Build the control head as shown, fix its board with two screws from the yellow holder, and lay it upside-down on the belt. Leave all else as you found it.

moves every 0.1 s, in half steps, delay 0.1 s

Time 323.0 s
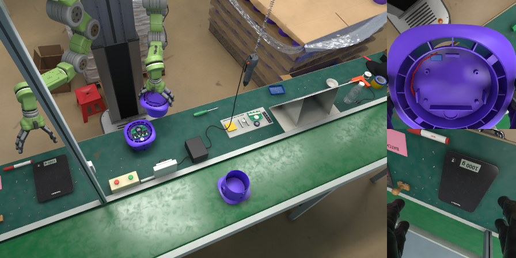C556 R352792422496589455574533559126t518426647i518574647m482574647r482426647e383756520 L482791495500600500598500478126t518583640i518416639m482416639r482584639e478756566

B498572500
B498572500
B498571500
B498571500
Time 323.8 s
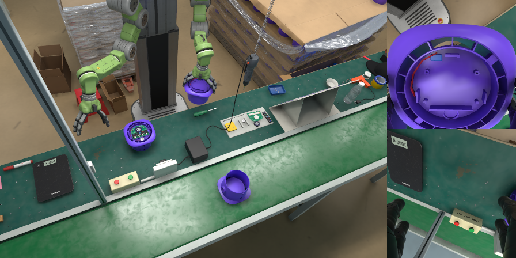C556 R406792446496589454574533559126t518426647i518574647m482574647r482426647e432756542 L535791519500600500598500478126t518583640i518416639m482416639r482584639e528756589

B497566500
B498564500
B498562500
B498560500
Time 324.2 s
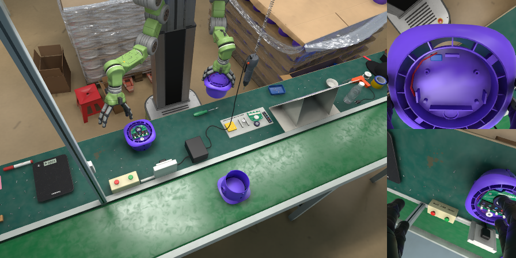C556 R432791458496589454574533559126t518426647i518574647m482574647r482426647e459756554 L562791531500600500598500479126t518583640i518416639m482416639r482584639e555756601

B498558500
B499556500
B499553500
B498550500
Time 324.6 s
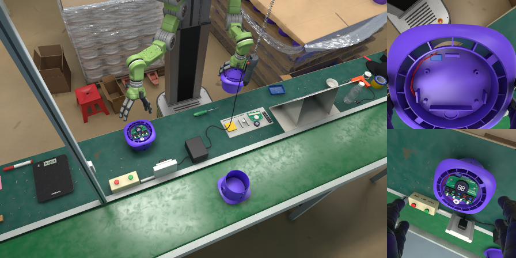C556 R457791470496589454574533559126t518426647i518574647m482574647r482426647e488756567 L587791542500600500598500479126t518583640i518416639m482416639r482584639e583756614

B498547500
B499544500
B499540500
B499537501
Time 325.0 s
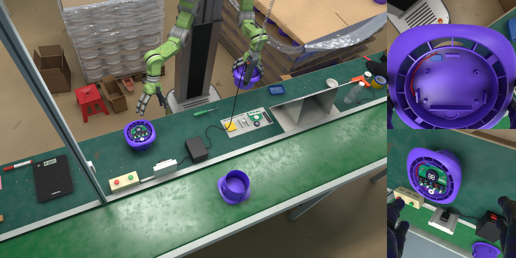C556 R475791478496589454574533559126t518426647i518574647m482574647r482426647e505756575 L605791551500600500598500479126t518583640i518416639m482416639r482584639e601756622

B499534501
B499530500
B499526500
Lt500464509m500561508r500437508 B499523500
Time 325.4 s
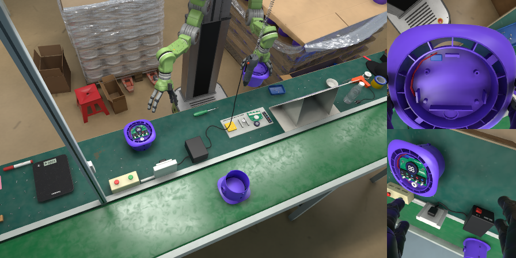C556 R488791483496589454574533559126t518426647i518574647m482574647r482426647e517756581 L617791556500600500598500479126t518583640i518416639m482416639r482584639e613756628

B499519500
B500515500
B500511500
B500507500
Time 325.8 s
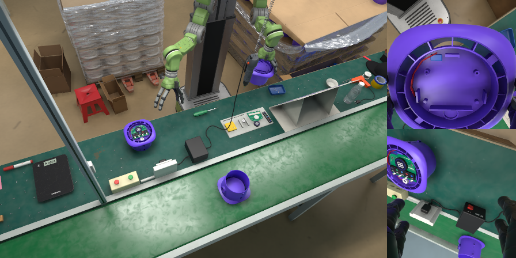C556 R494791486496589454574533559126t518426647i518574647m482574647r482426647e524756583 L624791559500600500598500479126t519583640i518416639m482416639r482584639e619756631

hold
hold
hold
L506506494500492500500
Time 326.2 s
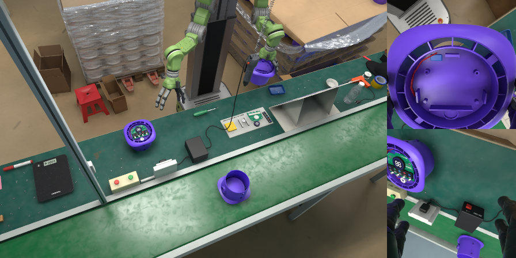C556 R494792486496589454574533559126t518426647i518574647m482574647r482426647e524756584 L624791559500600500598500479126t519583640i518416639m482416639r482584639e620756631

L517514486500482500500e501504487
L525520479500476500500e503502482
L527524476500474500500e504500481
L525524477500472500500e504500481
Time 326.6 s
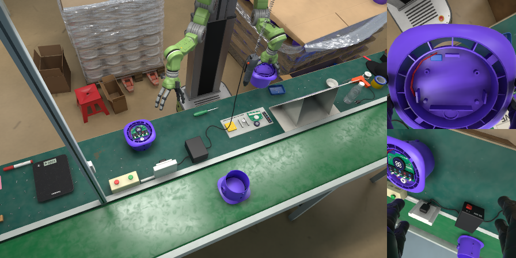C556 R494792486496589454574533559126t518426647i518574647m482574647r482426647e524756584 L628796554499600501600501495126t519583640i518416639m482416639r482584639e620757627

L524520478499474498500e504500483
L520518483499478498500e503502486
L516516485499480498500e504504488
L514512489497484499500e504504488
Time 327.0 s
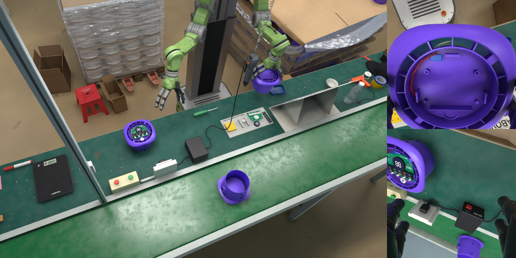C556 R494792486496589454574533559126t518426647i518574647m482574647r482426647e524755584 L632800550500600502599500511126t519583640i518416639m482416639r482584639e621756624

L512508490498488501500
hold
L503500501499498498500
hold
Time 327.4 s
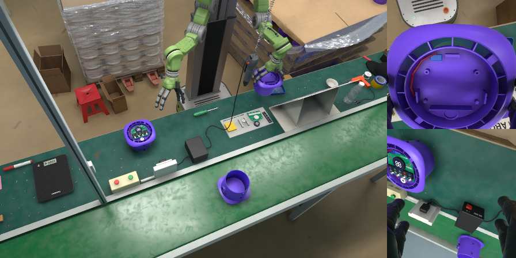C556 R494792486496589454574533559126t518426647i518574647m482574647r482426647e524756584 L634802548500600501598500518126t519583640i518416639m482416639r482584639e622757622

hold
hold
R501508502e500510500 L499506503i500556509r500436507e501508497
R501524502e500526500 L501522502e501524497
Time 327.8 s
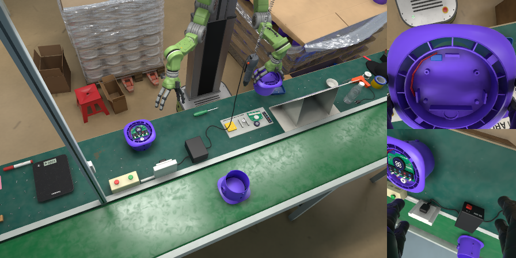C556 R494792486496589454574533559126t518426647i518574647m482574647r482426647e524756584 L634803548500600501598500518126t519583640i518416639m482416639r482584639e622758622

R499538503e500538500 L501540502e502538499
R499548503e501544502 L501550502e500544500
R499552503e501546502 L499550503e500546500
R501546502e500546500 L499544503e500546500
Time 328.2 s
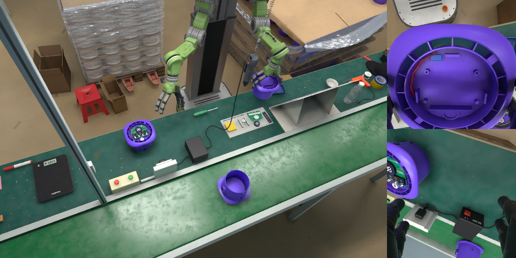C556 R494802486496589455574533559126t518426647i518574647m482574647r482426647e524763584 L634812548500600501598500518126t519583640i518416639m482416639r482583639e622765622

R501542502e500546500 L499542503e502544499
R501536502e499544498 L501536502e501542497
R499522503e499534498 L501522502e501532497
hold
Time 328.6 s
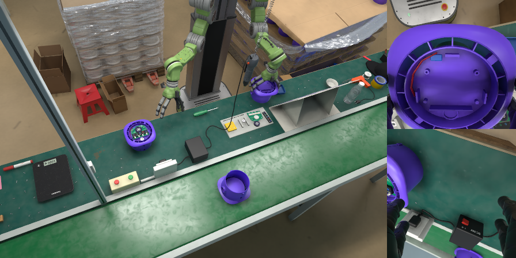C556 R494811486496589454574533559126t518426647i518574647m482574647r482426647e524775584 L634821548500600501598500518126t519583640i518416639m482416639r482583639e622776622

hold
hold
hold
R501500502
L499500503
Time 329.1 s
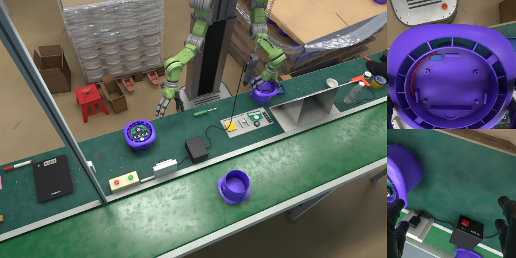C556 R494811487496589454574533559126t518426647i518574647m482574647r482426647e524775584 L634821548500600501598500518126t519583640i518416639m482416639r482583639e622776622

L499502503
L499504503
L501504502
L500506500
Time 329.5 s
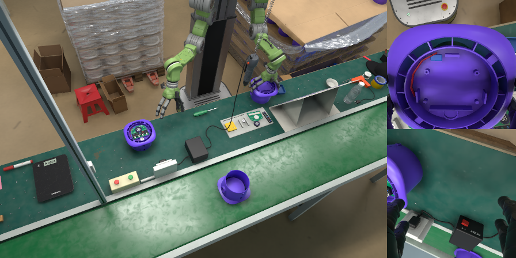C556 R494811486496589454574533559126t518426647i518574647m482574647r482426647e524775584 L634822548500600501598500518126t519583640i518416639m482416639r482583639e622777622

L500506500
L501504502
L499506503
L499508503
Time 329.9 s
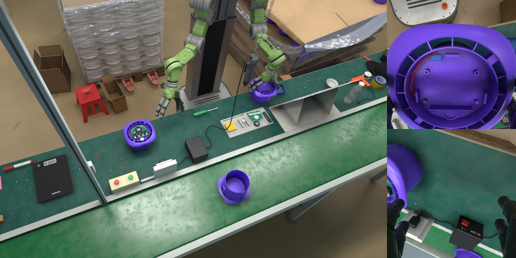C556 R494811487496589454574533559126t518426647i518574647m482574647r482426647e524775584 L634823548500600500598500518126t519583640i518416639m482416639r482583639e622777622

L501498502500500500500
hold
hold
L499498503
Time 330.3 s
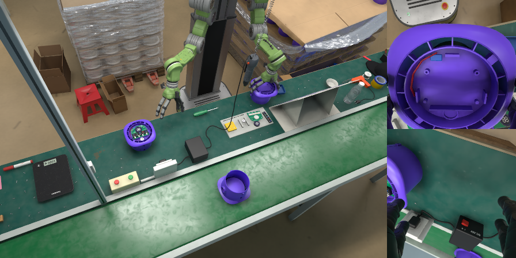C556 R494811486496589454574533559126t518426647i518574647m482574647r482426647e524775584 L634823548500600501598500518126t519583640i518416639m482416639r482583639e622777622

Lt499465509i501555509m501562508r501435507
hold
L499500503t499475508i501539510m501543510r501454510
Lt500493503i500511505m500512506r500487506
Lt500501500i500499500m500499500r500501500
Lt500501499i500499499m500499499r500501499
Lt500501499i500499499m500500499r500501499
Lt500501498i500499499m500499499r500501499
L501498502t500507495i500493497m500494497r500506497
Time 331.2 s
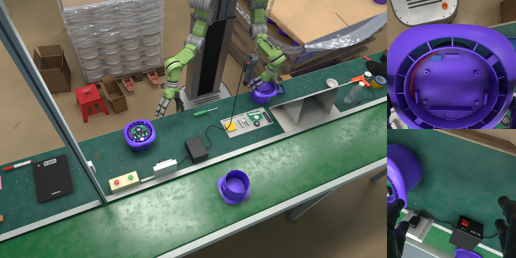C556 R494811486496589454574533559126t518426647i518574647m482574647r482426647e524775584 L634823548500600501598500518126t518586638i518412637m482413637r482587637e622777622

Lt500515488i500485491m500484491r500515491
Lt500515489r500515491
Lt500509493i500492495m500491494r500509494
hold
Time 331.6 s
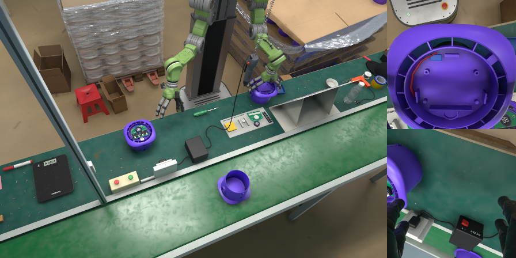C556 R494811486496589454574533559126t518426647i518574647m482574647r482426647e524775584 L634823548500600501598500518126t518600628i518397628m482397629r482602629e622777622

Lt500501499
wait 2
L501480502
L499456503
L493438500
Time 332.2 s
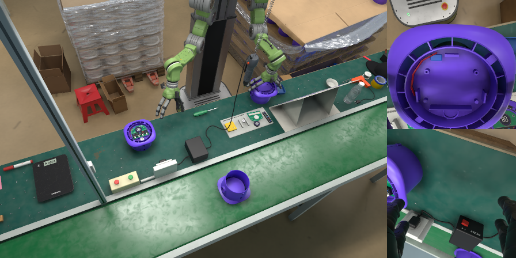C556 R494811486496589454574533559126t518426647i518574647m482574647r482426647e524775584 L635820548500600500598500518126t518600627i518397629m482397629r482602629e622775622

L486428497500504500500
L474430493502506499500
L462438489503508501500
L459450488501510502500
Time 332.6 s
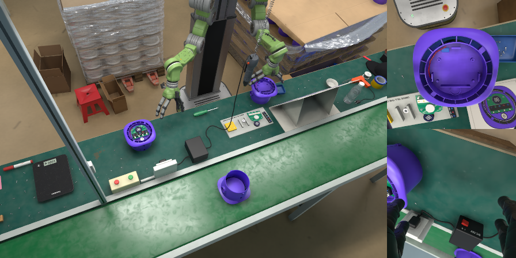C556 R494811487496589454574533559126t518426647i518574647m482574647r482426647e524775584 L631807547501600500599499516126t518600627i518397629m482397628r482602629e621768620

L463458490498508501500
L470468493500506500500
L476474496500506500500
L486486497
